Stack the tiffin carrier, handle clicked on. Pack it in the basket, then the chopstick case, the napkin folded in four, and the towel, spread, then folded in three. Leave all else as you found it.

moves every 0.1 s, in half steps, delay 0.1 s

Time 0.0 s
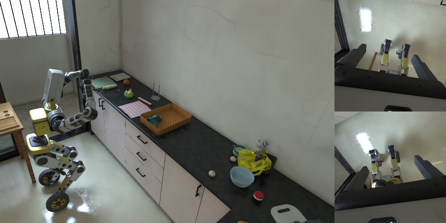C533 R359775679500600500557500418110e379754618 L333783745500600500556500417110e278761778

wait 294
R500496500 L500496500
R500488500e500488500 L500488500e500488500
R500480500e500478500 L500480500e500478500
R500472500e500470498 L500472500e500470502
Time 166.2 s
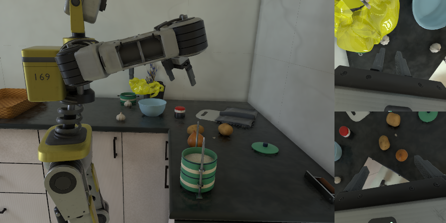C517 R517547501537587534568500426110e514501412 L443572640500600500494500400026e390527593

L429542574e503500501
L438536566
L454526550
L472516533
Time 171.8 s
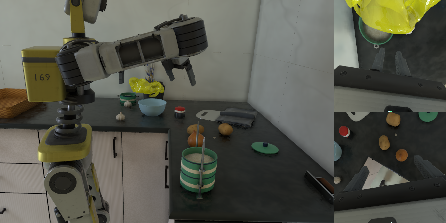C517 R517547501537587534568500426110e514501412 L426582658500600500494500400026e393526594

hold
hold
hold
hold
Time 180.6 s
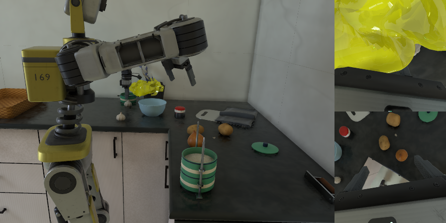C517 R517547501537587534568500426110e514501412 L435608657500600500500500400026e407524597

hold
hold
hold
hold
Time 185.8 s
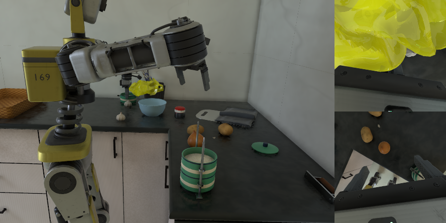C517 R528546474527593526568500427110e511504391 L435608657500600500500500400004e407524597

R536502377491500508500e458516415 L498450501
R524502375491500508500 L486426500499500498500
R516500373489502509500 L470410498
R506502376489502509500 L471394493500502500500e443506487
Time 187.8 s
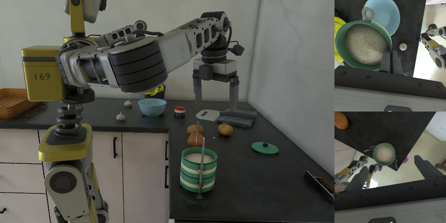C517 R536547422512599511568500427110e489512358 L466548594500600500470500405004e398520596

L582502399497514499500
L582502399497514499500
L577500395499512498500e599468494
L569500391500512500500e596462486
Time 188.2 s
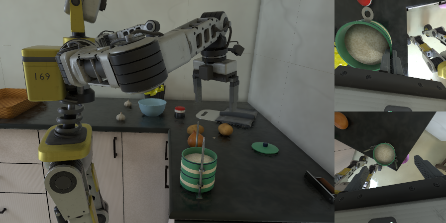C517 R536547422513599511568500427110e489512358 L483548572500600500461500408004e416514597

L559500388498512501500
R500498500 L551500386498514501500
L547502384499514498500
L551504389499516498500
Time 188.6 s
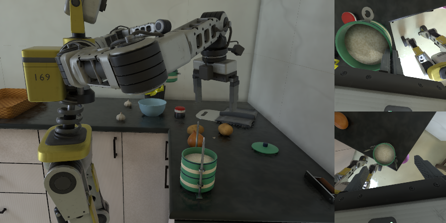C517 R536547422512599511568500427110e489513358 L496548549500600500453500412004e437507593

L555504398498518501500e591480449
L547504420498516501500
L534504443499512498500
L516504470
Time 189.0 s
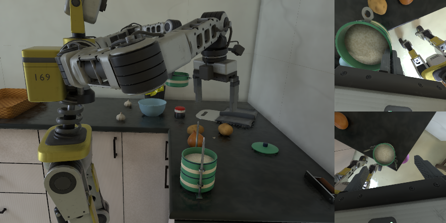C517 R536547421512599511568500427110e489513358 L506549529500600499443499418004e456503582

hold
hold
hold
hold
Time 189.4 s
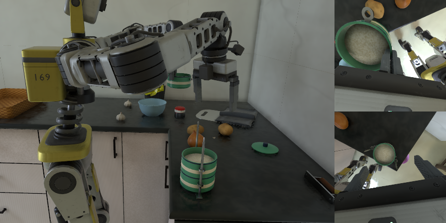C517 R536547422512599511568500427110e489513358 L508549527500600499441499419004e459504580

hold
hold
hold
hold
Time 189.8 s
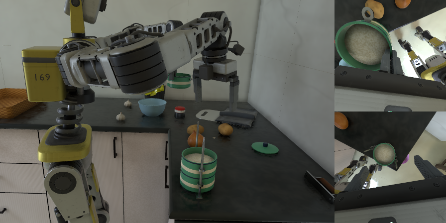C517 R536547422512599511568500427110e489513358 L507549527500600499441499419004e459504580

hold
hold
B500500498
B500500493
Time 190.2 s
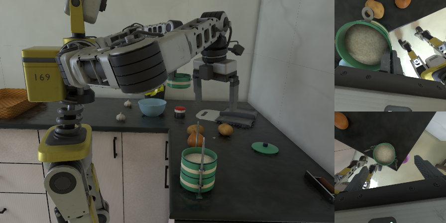C517 R536547421512599511568500427110e489513358 L508549527500600499441499419004e459504580

L499498498 B500500483
L499498498 B500500473
B500500463
R499500498 L502498499502502499500 B500500455
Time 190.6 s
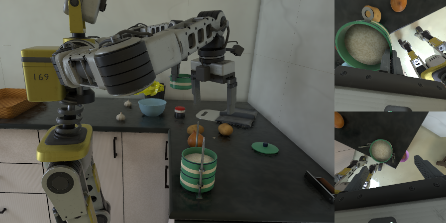C517 R533547414513599511563500423110e484513355 L511549521500600499437499423004e464504578

R499500498 B500500447
B500500439
R499500498 L499498498 B500500433
B500500428
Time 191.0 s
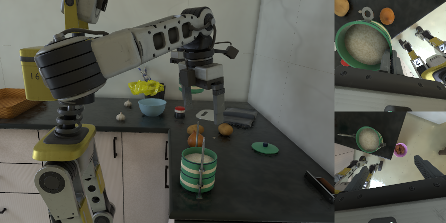C517 R521547392515599508547500412110e459513343 L520549501500600499422500437004e487503565

R499500498 B500500425
B500500422
R500500500500502500500 B500500421
B500500420
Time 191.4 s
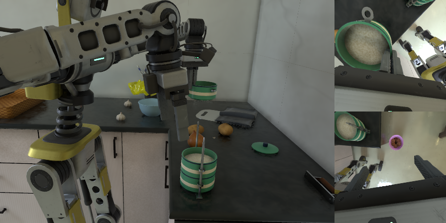C517 R500547370517599504524500403110e429513336 L525549476500600499410500457004e508503546

L500500500 B500500422
B500500424
B500500428
L500498500 B500500433
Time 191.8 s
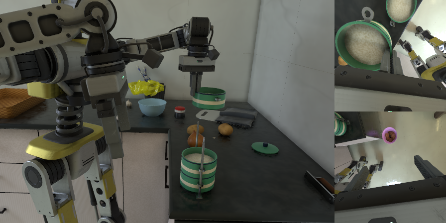C517 R479547354517599501503500400110e406513336 L525549453500600499403500477004e521503528

B500500439
B500500446
B500500454
B500500463
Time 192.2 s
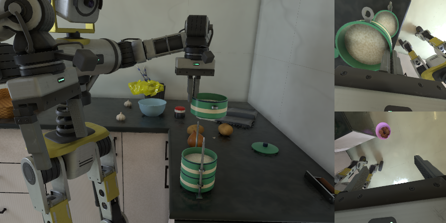C517 R458547345517599498486500401110e381513341 L521549434500600499400500495004e531503507

R501500502 B500500472
R501500502500498500500 L501500502 B500500482
R503500501 B500500492
L502498503500498500500
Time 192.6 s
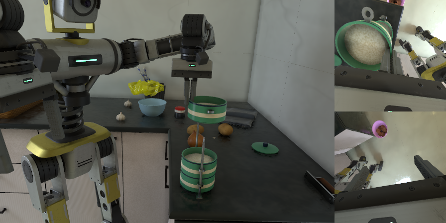C517 R449547342517599497479500402110e370513344 L518549426500600499400500502004e534503496

hold
hold
hold
hold
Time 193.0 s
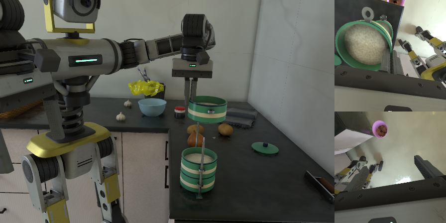C517 R449547342517599496479500402110e370513344 L518549427499600499400499501004e534503497

hold
hold
hold
hold
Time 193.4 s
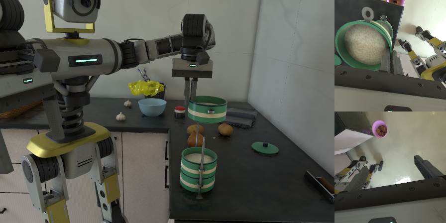C517 R449547342517599496479500402110e370513344 L518549427499600499400499501004e534503497

hold
hold
hold
hold
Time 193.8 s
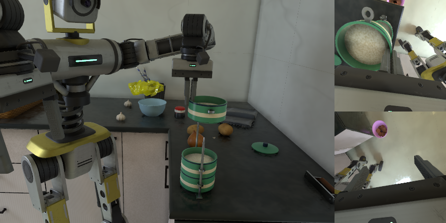C517 R449547342517599496479500402110e370513344 L518549427499600499400499501004e534503497

hold
hold
hold
hold
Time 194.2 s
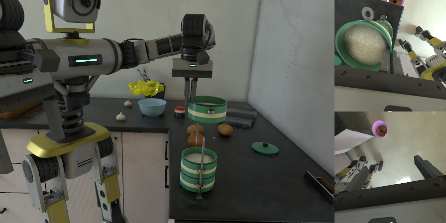C517 R449547342517599496479500402110e370513344 L518549427499600499400499501004e534503497

hold
R524510508500494486500 L494510502
R554522516499486469500 L486522504502498499500
R583532524499478455500 L484524506502496499500
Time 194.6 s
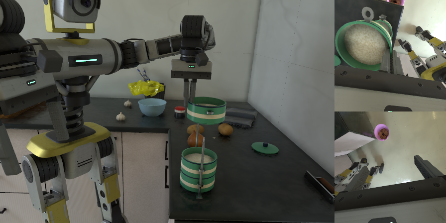C517 R453549344524597497482501402110e370513344 L517551427499600500400499501004e534504497

R602536530497472442500 L488520503
R607538534496470437500 L494512502
R601534536498472439500 L496504501
R579526529498478451500
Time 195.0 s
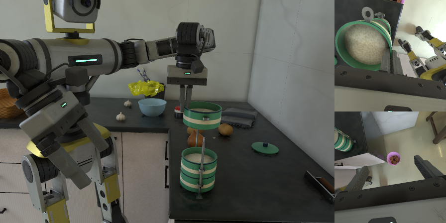C517 R477558351565576506506502400110e369522344 L515554427500600500400500499004e535506497

R554516519498484465500
R528508510499492481500
hold
hold
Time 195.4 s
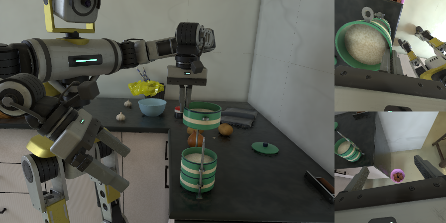C517 R484560354576564510513500401110e370525344 L515555427500600500400500499004e535506497

hold
hold
hold
hold
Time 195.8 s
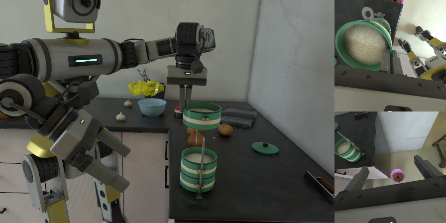C517 R484560354576564510513500401110e370525344 L515555427500600500400500499004e535506497

L500504500
L502526499499500498500
L503548501
L503554501
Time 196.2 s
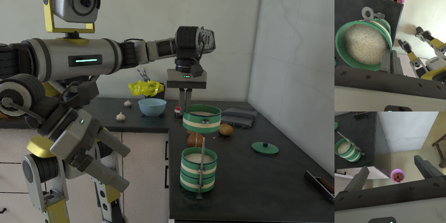C517 R484560354576564510513500401110e370525344 L515558427500600500400500499004e535507497

L500550500
R500500500 L500540500
L500530500
L500516500
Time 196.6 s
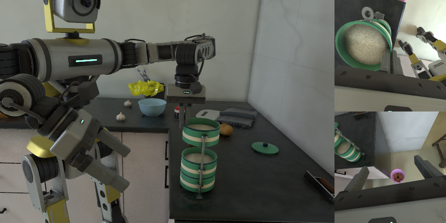C517 R484560354576564510513500401110e370525344 L515569427500600500400500499004e536512497

hold
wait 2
L500502500499500498500
L500506500
L500508500
